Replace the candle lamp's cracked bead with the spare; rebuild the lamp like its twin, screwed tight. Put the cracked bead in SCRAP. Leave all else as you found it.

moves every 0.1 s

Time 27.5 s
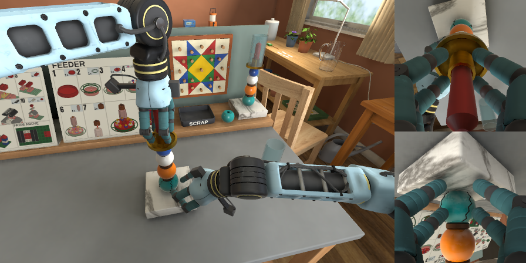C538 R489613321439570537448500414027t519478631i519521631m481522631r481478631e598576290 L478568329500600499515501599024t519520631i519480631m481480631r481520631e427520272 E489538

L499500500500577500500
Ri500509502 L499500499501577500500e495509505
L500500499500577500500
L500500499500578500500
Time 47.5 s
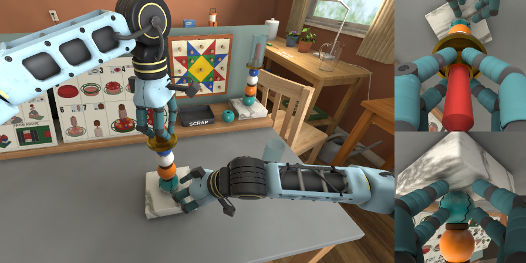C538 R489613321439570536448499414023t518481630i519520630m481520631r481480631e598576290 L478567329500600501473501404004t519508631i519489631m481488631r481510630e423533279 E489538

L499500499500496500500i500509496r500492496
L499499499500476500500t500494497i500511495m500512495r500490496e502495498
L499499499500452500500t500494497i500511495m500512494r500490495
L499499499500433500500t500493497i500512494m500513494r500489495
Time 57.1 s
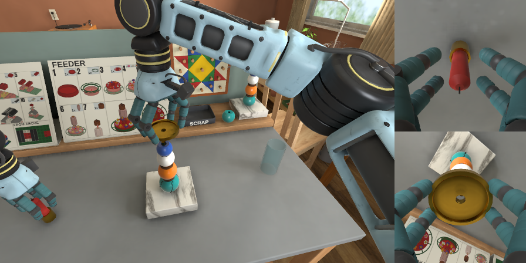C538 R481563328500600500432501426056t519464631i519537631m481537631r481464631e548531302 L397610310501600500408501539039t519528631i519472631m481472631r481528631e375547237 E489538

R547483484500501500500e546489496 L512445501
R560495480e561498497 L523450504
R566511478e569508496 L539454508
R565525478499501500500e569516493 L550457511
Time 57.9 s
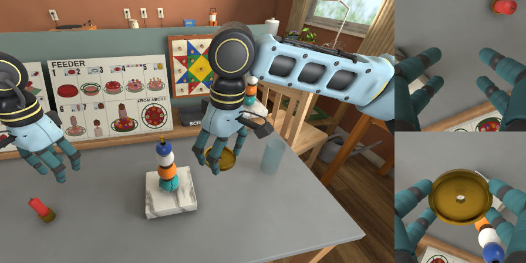C538 R512579318500600500431500427056t519464631i519537631m481537631r481464631e584537298 L423582316500600500408500539039t519527631i519472631m481472631r481528631e384534249 E489538

R530569488499501500500e533531491 L564461514
R529569488e530534490 L565462513500501500500
R528567488 L566465513
R526563489 L567469514
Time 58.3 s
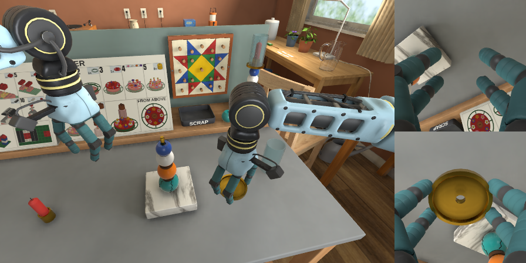C538 R521601314500600500431500428056t519464631i519537631m481537631r481464631e594547295 L443570321499600499408500540039t519527631i519472631m481472631r481528631e396526259 E489538

R520550491 L569476515e553483529
R514535493 L570482515501501499500
R508519495 L570490515
L566496514
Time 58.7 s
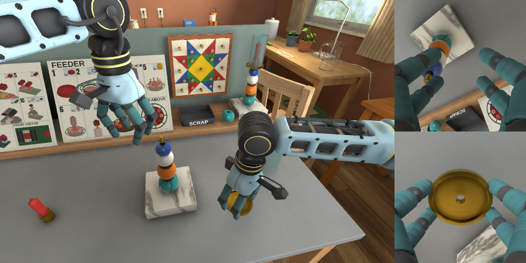C538 R525612313500600500431499428056t519464631i519537631m481537631r481464631e599553291 L462564325499600499409500540039t519527631i519472631m481472631r481528631e413521268 E489538

L554500511
L539501507
R499499499 L522501504
hold
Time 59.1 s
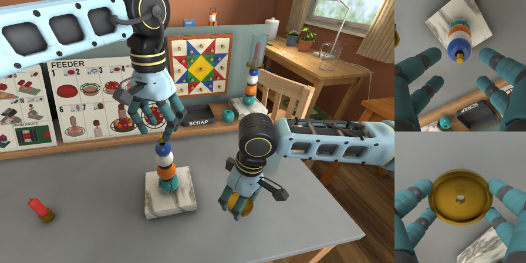C538 R526613312500600500431499428056t519464631i519537631m481537631r481464631e599554291 L478565329500600500409500541039t519527631i519472631m481472631r481528631e426521273 E489538

hold
hold
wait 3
R498499499 L498500498
L497500498
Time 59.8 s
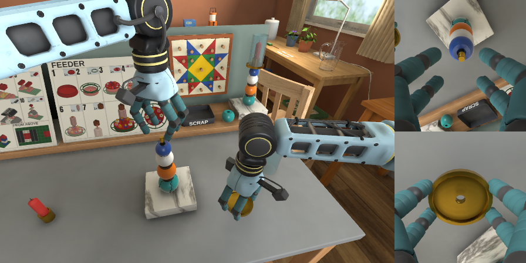C538 R526613312500600500431499428056t519464631i519537631m481537631r481464631e599554291 L478565329500600500409500541039t519527631i519472631m481472631r481528631e427522273 E489538

R497499499
hold
hold
hold
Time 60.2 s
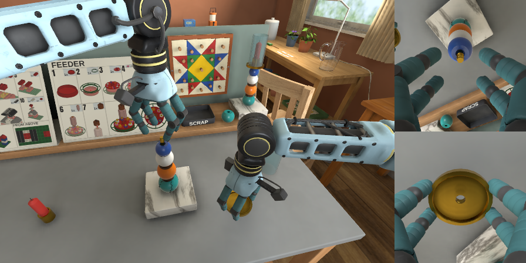C538 R525613313500600500431499428056t519464631i519537631m481537631r481464631e599554292 L478565329500600500409500541039t519527631i519472631m481472631r481528631e426522273 E489538

R500507499 L499507498
R500516499 L499517498
R500527499 L499529498
R500531499 L499536498500501500500
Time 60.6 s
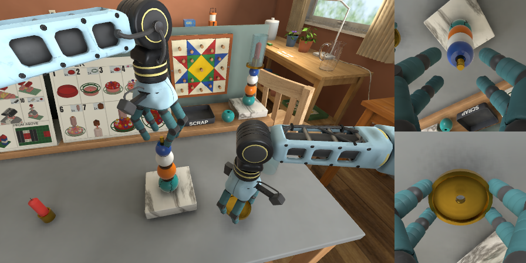C538 R525618313500600500431499428056t519464631i519537631m481537631r481464631e599555292 L478571329500600500409500541039t519527631i519472631m481472631r481528631e425523273 E489538

R500526499 L499533499
R500517499t500514498i501476495m501476495r501524495 L499526498
R499508499501499500500t500505499i500492499m500492499r500508499 L499516498
R499502499501498500500t500499500i500501500m500501500r500499500 Lt500494500i500506500m500506500r500494500
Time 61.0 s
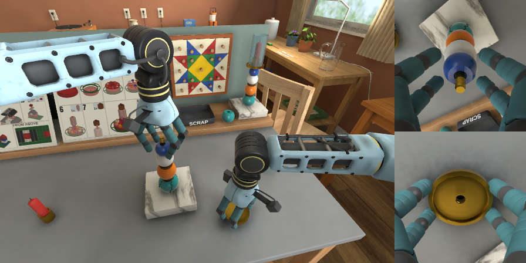C538 R525624313500600500431500428057t519464631i519537631m481537631r481464631e599558292 L478578328500600500409500541039t519527631i519472631m481472631r481528631e423526275 E489538

R499498499t500497500i500503500m500503500r500497500 L499502499500498500500t500488500i500512500m500512500r500488500
R500494499500498499500t500495500i500505500m500505500r500495500 L499500499500497500500i500512500m500512500r500488500
R500484499t500492500i500507500m500507500r500492500 Lt500496499i500507498m500507498r500493498
R499474499r500494500 Lt500491496i500515494m500516494r500485494
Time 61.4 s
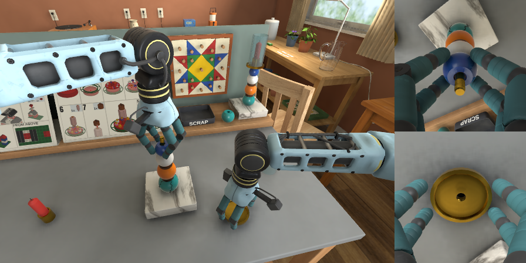C538 R525621313500600500432500426070t519457631i519543631m481543631r481457631e598558292 L478579329500600500408500539020t519518631i519482631m481481631r481519631e423526275 E489538

R495464500500500500500t500497500i500503500m500503500 Lt500484493i500524488m500525488r500475488
R491457501t500508500i500493500m500494500r500507500e493481504 Lt500483493i500525488m500526488r500474488
R486452503t500513500i500488500m500488500r500512500 L500495499t500487495i500520491m500521491r500478491
R481450505t500512500i500488500m500488500r500512500 L499489499t499491496i500516493m500517493r500483493
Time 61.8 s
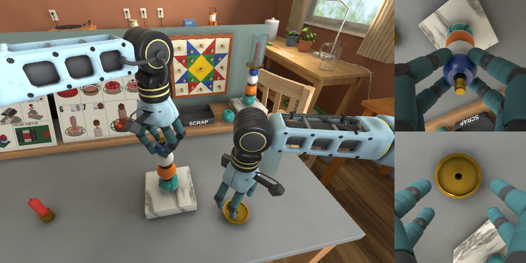C538 R523608314500600500432500426057t519464631i519537631m481538631r481463631e597553293 L478579329500600500408500539016t519516630i519484630m481483630r481517630e423526275 E489538

R478448506t500505500i500495500m500495500r500505500 L499478499
R476448506t500503500i500495500m500495500r500504500 L499467499
R476448506t500505500i500493499m500493499r500507499 L499459498i500516494
R476448506500501500500t500501500i500497500m500497500r500503500 L497456498
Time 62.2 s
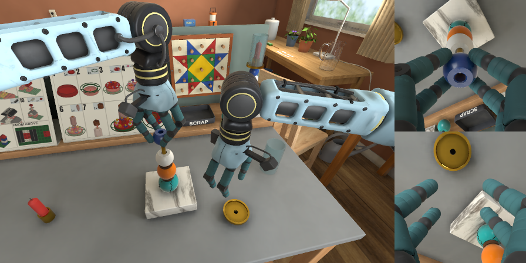C538 R516592316500600500432500427044t519470631i519530631m481531631r481469631e590546297 L478568329500600500408500539016t519516630i519484630m481483630r481517630e425523274 E489538

R475448507t500507499i500489498m500489498r500511498e471476509 L487461500500499500500t500490496i500517493m500518492r500482492
R474448507t500499500i500501500m500501500r500499500e470474507 L472469503500497500500t500488495i500520491m500521490r500479490
R472450508 L454482506500496500500t500486495i500522490m500523489r500477489
R468453509i500505501r500495501 L439493508500495500500t499486494i500524489m500525488r500475488
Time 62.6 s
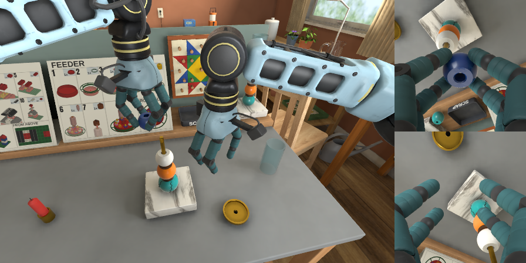C538 R509578318500600500431500427041t519471631i519528631m481528631r481472630e581538299 L471560330500600500407500537016t519516629i519484630m481483630r481517630e423521272 E489538

R462459511 L431505509500494500500
R457467513 L428515510500494500500t499491497i500516493m500517493r500483493
R452477514501501500500 L430526509500494500500i500517493m500518493r500482493e463512490
R449486515 L434535509500494500500t500489495i500520491m500521490r500479490
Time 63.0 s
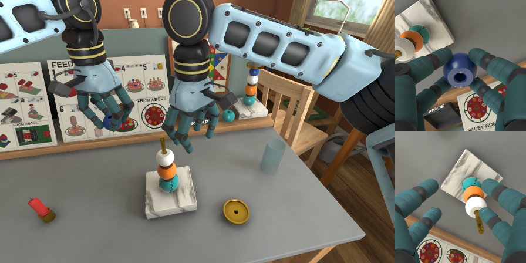C538 R494565323501600499431500427045t519469631i519531631m481531631r481469631e566532302 L447565334501600500405501530016t519516630i519484630m481483630r481517630e411523268 E489538

R450494515 L440540507500495501500t500486495i500522490m500523489r500476489
R455498514501501501500 L447542507500495501500t500485494i500523489m500525488r500475488
R465501511e462497497 L459535505t499486494
R476502508e472498497 L472525503
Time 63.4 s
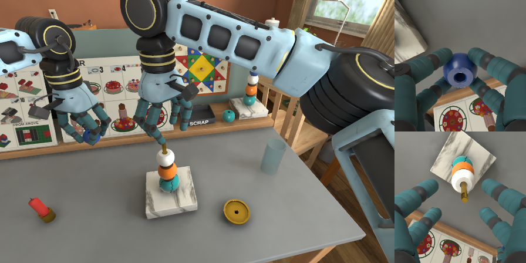C538 R481565328501600499431500428045t519469631i519531631m481531631r481469631e551531302 L431577336501600499403501526015t519516629i519484630m481483630r481517630e403529266 E489538

R487501504 L486513501
L494505499501499500500t499489495i500520491m500521490r500479490
L499501499t499492497i500515494m500516493r500483493
hold
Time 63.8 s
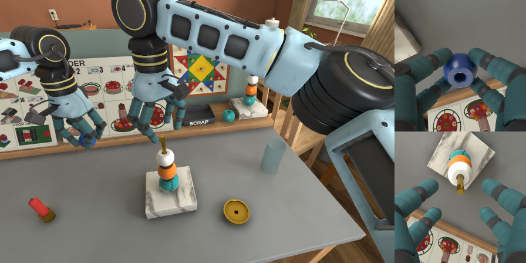C538 R478565329500600500431500428045t519469631i519531631m481531631r481469631e547530301 L428579337501600500403501525016t519516629i519484630m481483630r481517630e400530265 E489538

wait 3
L502499499
R502500499 L503499499
L503499499
hold
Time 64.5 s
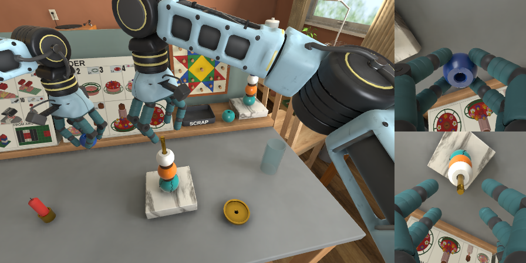C538 R478565329500600500431500428045t519469631i519531631m481531631r481469631e547531301 L428579337501600500403501525016t519516630i519484630m481483630r481517630e400530265 E489538

hold
hold
R501508499 L501507499
R501517499 L501518499
R501530499 L501536499
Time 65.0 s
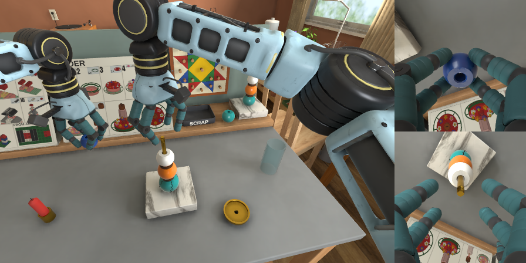C538 R478566329500600500431500428045t519469631i519531631m481531631r481469631e548531302 L428580337501600500403501525016t519516630i519484630m481483630r481517630e400531266 E489538

R501538499 L501552499
R501543499 L500565499500500501500
R501543499 L500571498t500489496i500518492m500520491r500480491
R501537499e504516506 L500570498t500487495i500521490m500522489r500477489
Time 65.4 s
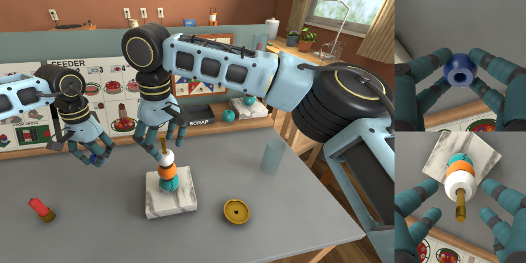C538 R478578329500600500430500428045t519469631i519531631m481531631r481469631e550537304 L428597337500600500403500524016t519516630i519484630m481483630r481517630e398538267 E489538

R501529499e502511504 L501566498t500486495i500523489m500525488r500475488
R501518498 L501556498
Rt500506500i500494500m500494500r500506500 L501545498t499486494r501475487
R501503499500499500500t500502500i500497500m500497500r500503500 L501529498
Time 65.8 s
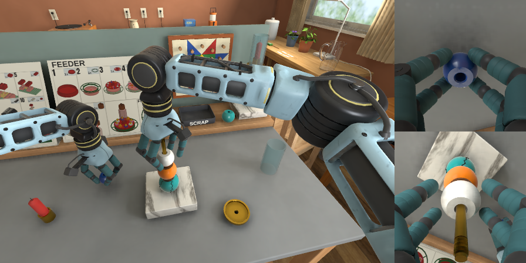C538 R478587329500600500431500428045t519470631i519531631m481531631r481469631e551540305 L428618337500600500403500524015t519516630i519484630m481484630r481517630e397545269 E489538

R501500499500498500500t500508498i500487497m500488497r500513497 L500516499t499490496i500518492m500519492r500481491
Rt500504500i500495500m500495500r500505500 L500507499500499500500t500497499i500506498m500507498r500493498
R501499499500498500500i500495500r500504500 L501501499500497500500t500501500i500499500m500499500r500501500
Rt500503501i500502501m500503501r500498501 L501498499t500503500i500497500m500497500r500503500
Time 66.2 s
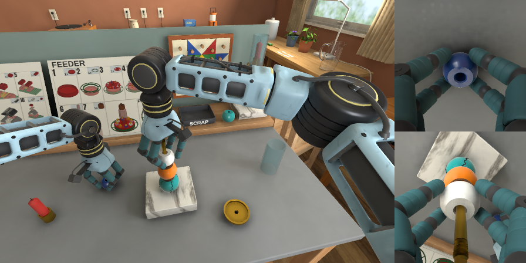C538 R478587329500600500432500427031t519476630i519523631m481523630r481476631e551540305 L428624337500600500403500524018t519517630i519483630m481482630r481518630e397547270 E489538

R501499499t500504500 L501494499t500505500i500495500m500495500r500505500
R501496499t499500500i500499500m500499500r500501500 L501487499t500509500i500491500m500491500r500509500
R500490499t500505498i500486496m500487497r500512497 L501478499t499510501i500491500m500491500r500509500
R500478499t500509497i500480494m500481495r500518495 L501472499t499506501i500494501m500495501r500505501
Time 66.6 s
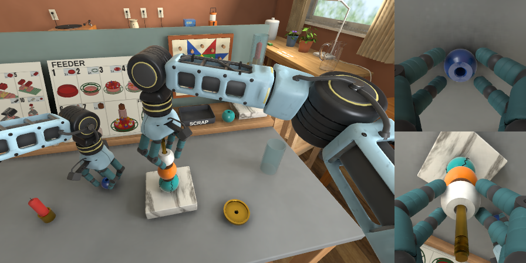C538 R478586329500600500432500426028t519478631i519522631m481523631r481477631e551540305 L428620337500600500402500522034t519525630i519475630m481474630r481526630e397546269 E489538

R500466499i500486496m500485496r500515496 L502469498501500500500t499506501i500494501m500495501r500505501e500486496
R501458499t500509497i500485495m500485495r500517494 L508468495504502499500e496483491
R501454499t500511496i500482493m500482493r500520492 L514469492507504498500m500497500
R501453499i500481493m500481493r500521492 L521472488511506497500
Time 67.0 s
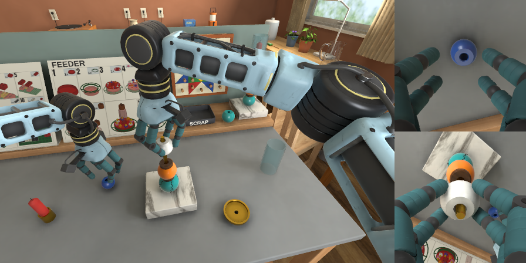C538 R478577329500600500432500426024t519480630i519520631m481521630r481478631e549535303 L429612336500600502403500523044t518531631i519470631m481470631r481530631e396541267 E489538

R503453499i500482493m500482493r500519493 L526475486513507496500
R511458498t499511497i500479492m500479492r500522492e499481492 L528477485515507496500
R523466497t499513495i500476490m500477490r500524490e513480492 L530479484515507495500
R541477496t499515494i500474488m500474488r500527488e535483494 L530480483515507495500
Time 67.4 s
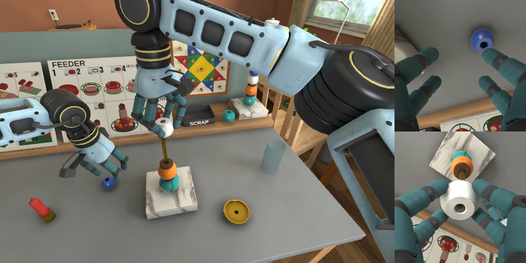C538 R481562329500600500432500426023t519481630i519520631m481520630r481479630e549529301 L438604332505598518405500531046t518531631i519470631m481469631r481531631e391537260 E489538

R557489495500501500500e554491495 L531481483514508494500
R569499494e566500496 L530481484514508494500
R575507493e570508494 L530481484514508494500
R576514493e570515490 L530481484515508494500
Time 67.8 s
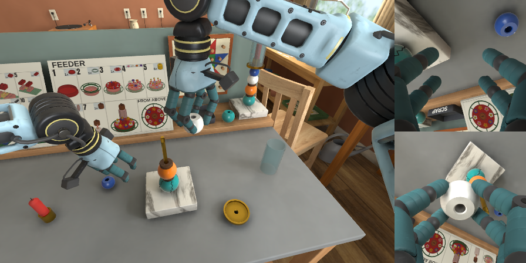C538 R496559328500600501432500427022t519481629i519520630m481520630r481479630e567528299 L446598328512594531407500538046t518531631i519470631m481469631r481531631e387535255 E489538

R575519492499501499500e567519486 L530482484514508493500
R573524492e565523481 L529482484514508493500
R572527493499501499500e562525477 L529482484514508492500
R572530493e559528473 L529482484514508492500
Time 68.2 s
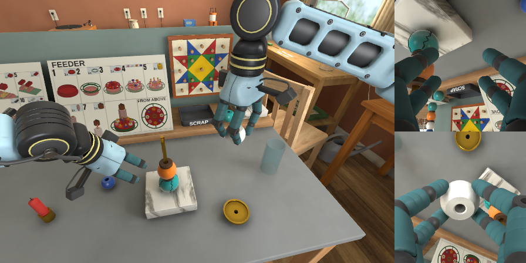C538 R522566325500600500431500427022t519481629i519519630m481520630r481479630e589534294 L457591323523586546411500546046t518531631i519469631m481469631r481531631e384535251 E489538

R571530493e555529469 L529482484514508492500
R567530493500501499500e549527466 L527482485513507492500
R561527493 L525484486512507492500
R547521495 L520487489509506494500
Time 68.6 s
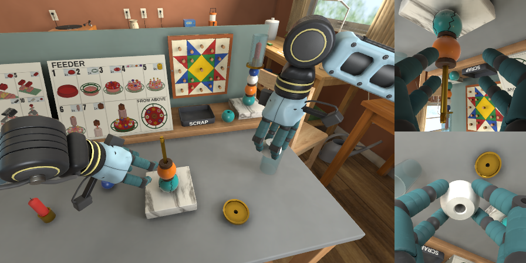C538 R544575324500600501431500428022t519481629i519519630m481520630r481479630e605543283 L466586319534576555415500553046t518531631i519469631m481469631r481531631e382535248 E489538

R531514496 L514491492507504495500
R517508497 L508495495
R507503498t499512496i500478491m500478491r500523490
Rt499509497i500483493m500483493r500518493
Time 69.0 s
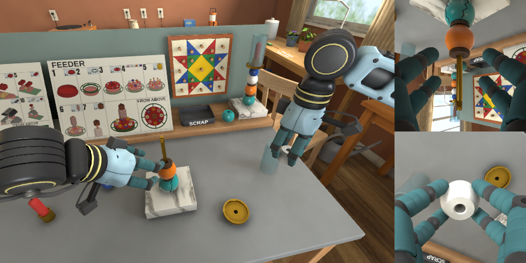C538 R552579323500600500430500428023t519481629i519520630m481520630r481479630e610546278 L470583317539571558417500556046t518531631i519469631m481469631r481531631e382536247 E489538

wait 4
R499499499 L499499499
L498500499
hold
R499499499 L499500499
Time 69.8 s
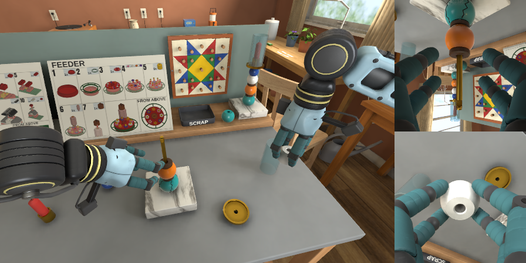C538 R552579323500600500431500428023t519480630i519520630m481521630r481479630e610546278 L469583317539571558417500556046t518531631i519469631m481469631r481531631e382536247 E489538

hold
hold
R500508499 L504502505
R500518499 L509506512
R500536499 L515510521
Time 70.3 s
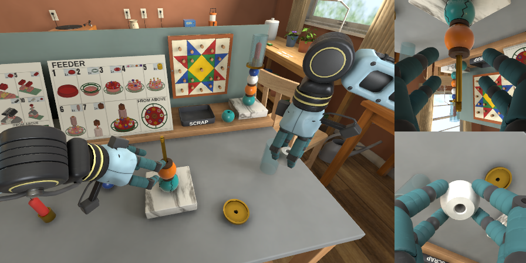C538 R552581323501600500430501428023t519480630i519520630m481521630r481479630e610547279 L470584319539571558417500556046t518531631i519469631m481469631r481531631e383536249 E489538

R500552499 L520513528e521497531
R500565498t500511497i500479492m500479492r500522492 L521515530e524498532
R500570498500500501500t500513496i500477490m500477490r500524490 L520514528
R500569497t499515495i500474488m500474488r500527488 L514510520
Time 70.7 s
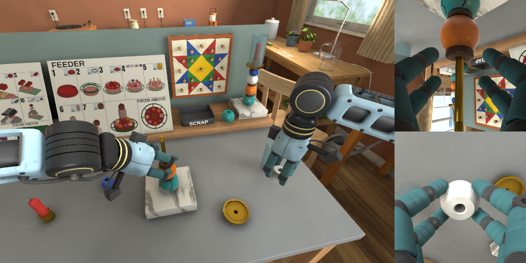C538 R551597323501600500430500428023t519481630i519520630m481520630r481479630e612552277 L476588326539571558417500556046t518531631i519469631m481469631r481531631e389535258 E489538

R499564497 L508505512t500494500i500506500m500506500r500494500
R499555497500500500500 L503502505501499500500t500496500i500503500m500503500r500497500
R499543498 L501500501501498500500t500494499i500510498m500510498r500490498
R500528499 Lt500496500i500505500m500504500r500495500
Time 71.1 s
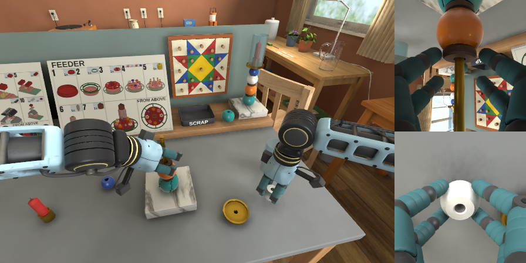C538 R551617323500600499430500428022t519481630i519519630m481520630r481479630e612557277 L479590331539571559417500556038t518527631i519473631m481472631r481527631e392536261 E489538

R500515499t500511496i500480492m500480492r500521492 Lt500495500i500505500m500505500r500495500
R500506499501499500500t500504499i500493498m500493498r500507498 L500499499500499500500t500501501i500499501m500503501r500496501
R499501499500497500500t500499500i500501500m500501500r500499500 Li500499500m500504500
R499499499t500497500i500503500m500503500r500497500 Lt500494498i500510497m500508498r500492497
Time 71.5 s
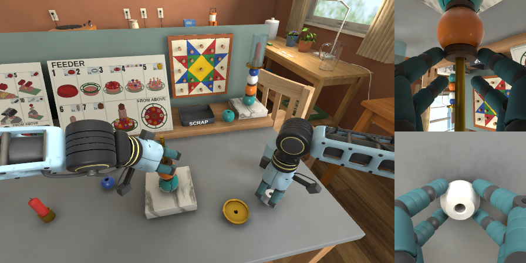C538 R551622323500600500431500427025t519480630i519521631m481521630r481478631e612558277 L479590331538571559416500554035t518526632i519475632m481479631r481520631e392535262 E489538

R499496499t500495500i500504500m500505500r500495500e499497501 L499499499t500485495i500522492m500518493r500481492
R500490499t499490501i500510500m500509500r500491500e500495500 L499497499t500478492i500531487m500526488r500473487
R500483499t499490501i500511500m500510500r500491500e500492499 L499492499r500479490
R500476499t499494500i500507500m500506500r500495500e501494499 L499480498i500531487m500513494r500488494
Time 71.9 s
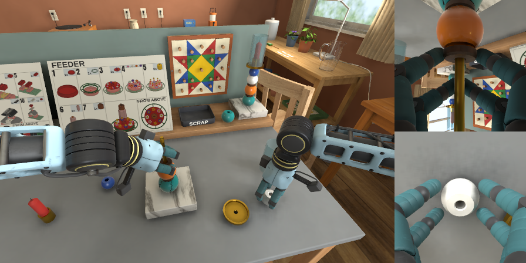C538 R551620323500600499432500426042t519471631i519529631m481529630r481471631e612557277 L479590331538571559416500554029t518522630i519477631m481494626r481505625e392535261 E489538

R499471499501500500500t500495500i500506500m500506500r500495500e500494499 L500469499m500512494
R496471498501500501500e499493500 L500459499
R492474498502500501500m500503501 L500455499
R483477497503500503500 L499453499
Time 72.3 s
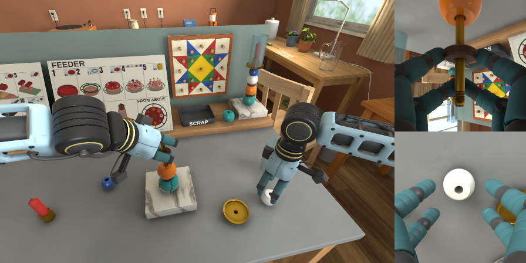C538 R551612323499600500432500426051t519466631i519534631m481534630r481467631e612555276 L479580331538571559416500554029t518522630i519477631m481494626r481505626e392531259 E489538

R474480497504500505500 L499452498
R466482496506500507500 L497454499
R461485495507501508500 L492459498500499500500
R458487495508501509500 L476468498500496500500e491494484
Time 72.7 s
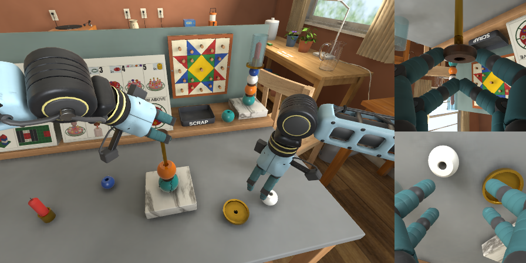C538 R543606322494600505432500427052t519466631i519535631m481535631r481466631e611553279 L478566331538571559416500554029t518522630i519477631m481494626r481505626e393527257 E489538

R456488494508501509500 L458479497500492500500e481500476
R455488494508500509500 L442492496500490499500e473509469
R455488494508500509500 L433505496500488500500e469516465
R455488494508500509500 L432521496500488500500
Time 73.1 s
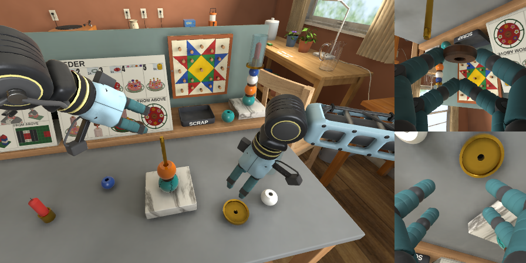C538 R529603321486598514432500427052t519466631i519535631m481535631r481466631e607551284 L465560331533571562412500547029t518522630i519477631m481494626r481505626e385529248 E489538

R456488495508501509500 L437534497500489500500
R456488495508501510500 L446548497500490500500
R456489495508500510500 L455558497500492500500
R456488494508500509500 L461564497500493501500
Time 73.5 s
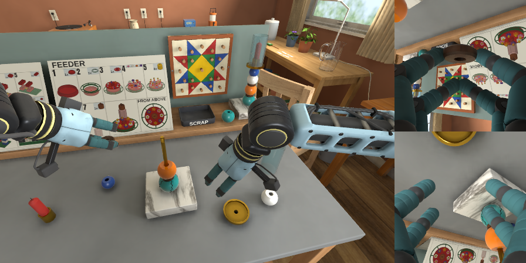C538 R513598320475594524431500428052t519466631i519535631m481535631r481466631e601549289 L444573330526571566407500536029t518522630i519477631m481494626r481505626e377539239 E489538

R456488494508500509500e478490517 L465567497500493501500
R457488494508500509500 L466568496500493501500
R459489495508500509500 L467567496500494500500e492524486
R463490495507500508500 L471560496500495500500e495519490
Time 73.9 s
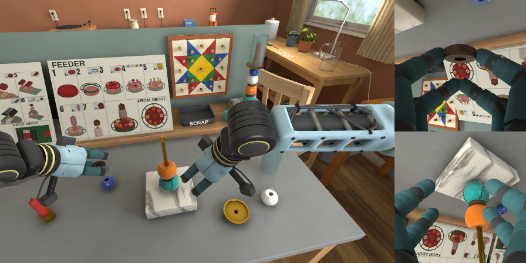C538 R499595319467589532431500428052t519466631i519535631m481535631r481466631e594546295 L433594330520571568404500529029t518522630i519477631m481494626r481505626e373548233 E489538

R469492496506500507500 L475551497500496500500
R477494497505500505500 L483536498500497501500
R484496498503500504500 L490522498
R491497498502500503500 L496510499
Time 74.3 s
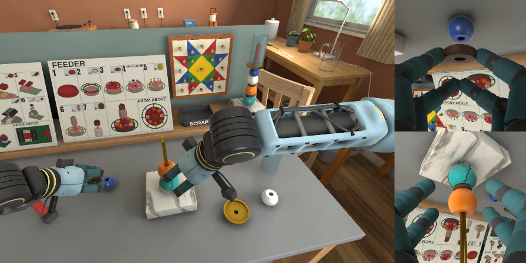C538 R490593318462585537431500428052t519466631i519535631m481535631r481466631e588545298 L426608330518571569403500525029t518522630i519477631m481494626r481505626e373553231 E489538

L498504499500499500500
L500501499
hold
hold
